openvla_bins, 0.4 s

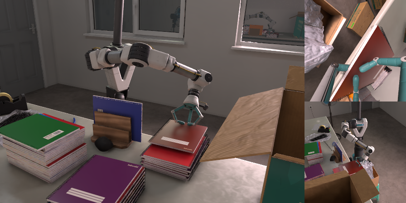R 159 161 1324, -27 91 -30, -28 -38 -88, 26, tips 0 24 181, 14 10 145, -14 10 144. Base. Camera 1464, 1 -93 -36

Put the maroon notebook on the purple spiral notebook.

121 98 100 127 127 129 49 128 128 128 128 128 128 128 128 128 128 128 128
